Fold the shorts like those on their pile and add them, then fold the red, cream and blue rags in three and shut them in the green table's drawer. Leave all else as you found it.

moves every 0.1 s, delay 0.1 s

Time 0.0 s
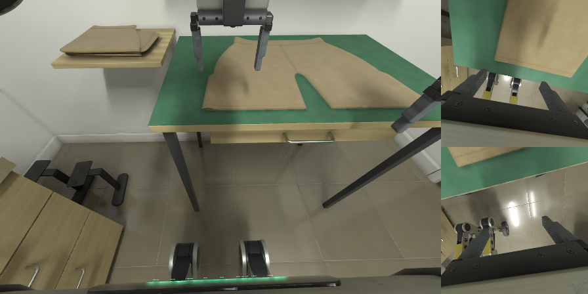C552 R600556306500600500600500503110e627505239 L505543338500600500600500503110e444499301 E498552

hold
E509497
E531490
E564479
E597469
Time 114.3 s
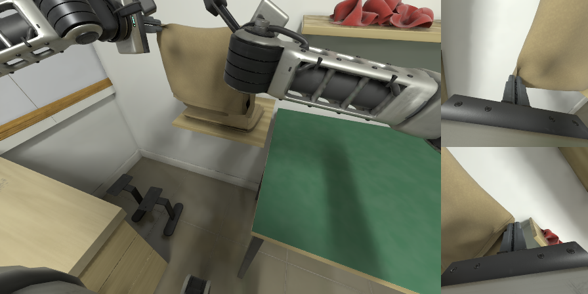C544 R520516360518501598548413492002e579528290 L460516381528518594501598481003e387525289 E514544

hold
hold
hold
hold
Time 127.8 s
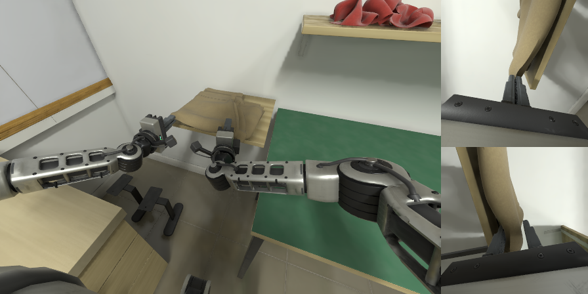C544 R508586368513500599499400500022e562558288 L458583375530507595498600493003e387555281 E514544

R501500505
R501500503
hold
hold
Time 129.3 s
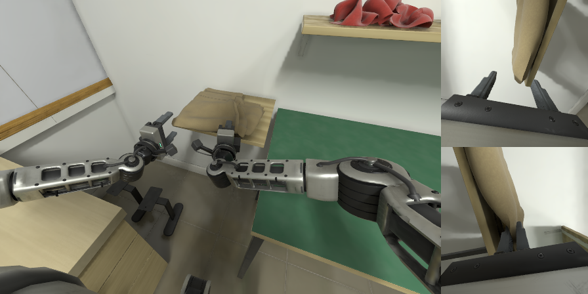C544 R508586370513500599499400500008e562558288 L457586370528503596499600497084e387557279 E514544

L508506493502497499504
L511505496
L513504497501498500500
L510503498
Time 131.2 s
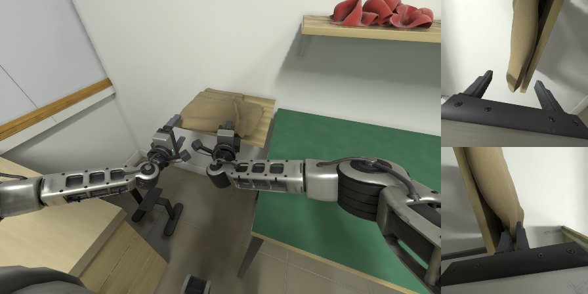C544 R508586370513500599499400500008e562558288 L464589370524500597500600500088e393565282 E514544

L502499506
L501499506
L501499505500499500497
L501499505
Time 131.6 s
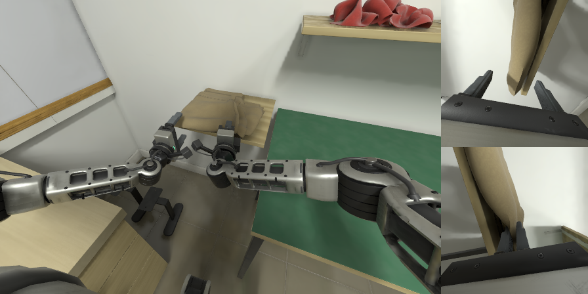C544 R508586370513500599499400500008e562558288 L465589372524500597500600500088e394566283 E514544

L502499506
L502499506
L501499505
L501499505500500500492
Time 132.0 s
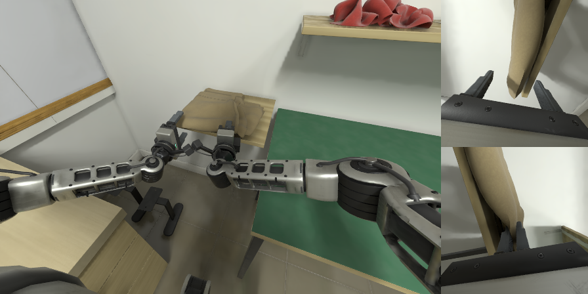C544 R508586370513500599499400500008e562558288 L466588375523500597500600500085e395566284 E514544

L501499506
L501499506
L501498505
L502498505500500500488
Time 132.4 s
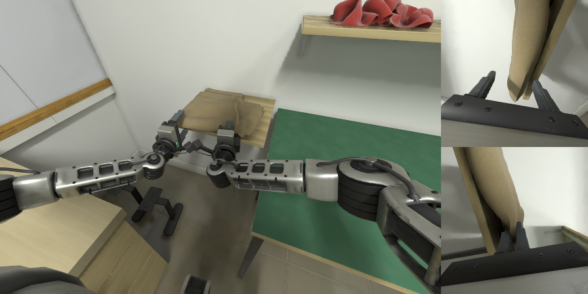C544 R508586370513500599499400500008e562558288 L466588377523500597500600500077e396567285 E514544

L502498506
L501498506
L501498505
L502498505
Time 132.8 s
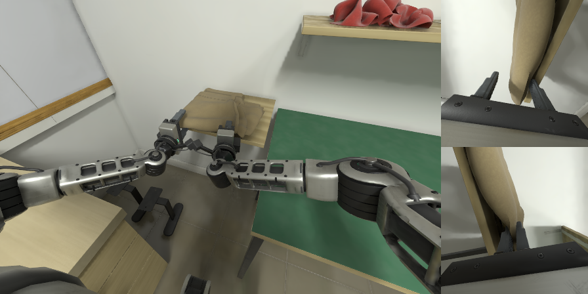C544 R508586370513500599499400500008e562558288 L467587379523500597500600500065e397567286 E514544

L502498505500500500475
L501498506
L501498506
L501498505
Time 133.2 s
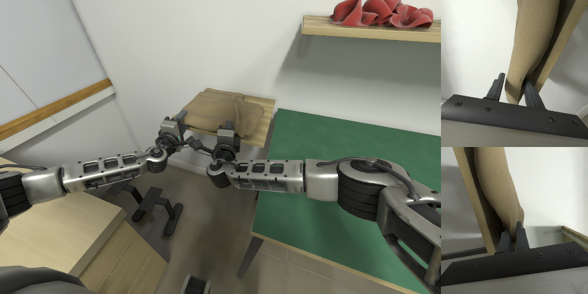C544 R508586370513500599499400500008e562558288 L467586382523500597500600500040e398567288 E514544

L502499505500500500460
L502499505
L501500504
hold
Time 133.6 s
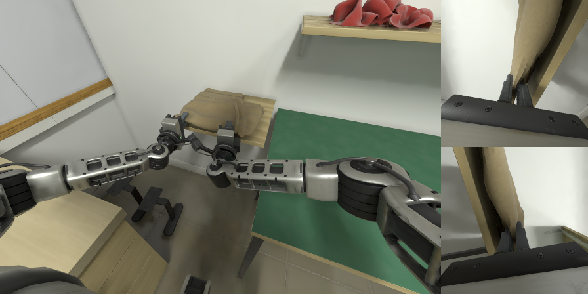C544 R508586370513500599499400500008e562558288 L468586384523500597500600500010e399567289 E514544

L500500501
hold
hold
R500497501501500500500 L500497501
R501493501 L500493501501500499500
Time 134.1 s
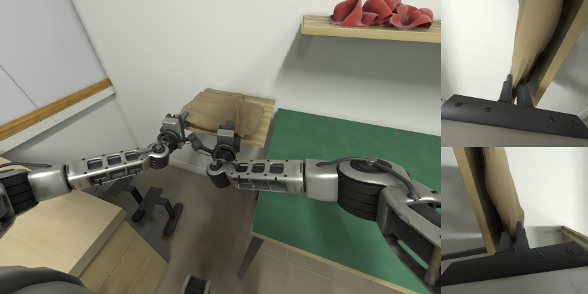C544 R508586370513500599499400500008e562558288 L468586384523500597500600500010e400567289 E514544

R501487502502500499500 L501487502502500499500
R501482502503500499500 L501483503503500499500
R501478503504500499500 L501479503503500499500
R502477503504500499500 L501477503503501499500e497491504
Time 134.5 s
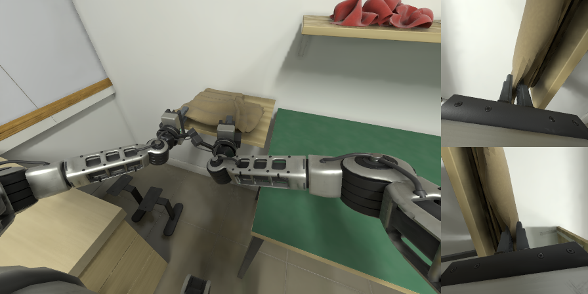C544 R508580371513497599499400497008e563556289 L468580385523497597501600503010e399567289 E514544

R502477503504500499500 L501477503504500499500e498491505
R501477503504500499500 L501477504504500499500e500494504
R501478503504500499500 L501478504503500499500
R502477504504500499500 L501477504503500498500
